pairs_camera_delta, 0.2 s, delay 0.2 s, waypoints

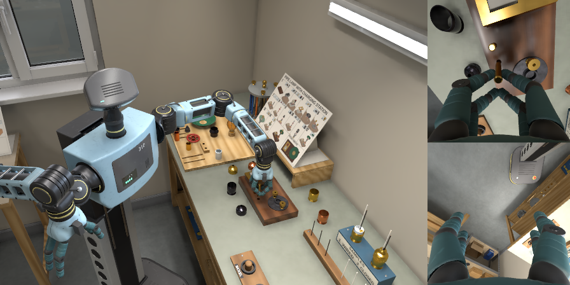R -345 267 900, 0 80 60, 51 -51 69, 112, tips 19 -66 131, 19 66 131, -19 66 131, -19 -66 131. L 198 201 1520, -1 80 60, 100 -3 5, 6, tips 19 10 131, 19 -12 131, -19 -6 130, -19 5 130. Base. Camera 1175, 0 -80 -59

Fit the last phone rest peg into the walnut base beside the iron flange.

R: position x=+0 y=+0 z=+0 | L: position x=+1 y=+5 z=+4 rotation rx=-0.1 ry=-0.2 rz=-0.4 grip=-6 thumb thumb_x=+0 thumb_y=-13 thumb_z=-6 index index_x=+0 index_y=+21 index_z=-11 middle middle_x=+0 middle_y=+15 middle_z=-8 ring ring_x=+0 ring_y=-15 ring_z=-8 | base forward=+0 left=+0 turn_left=+0.0
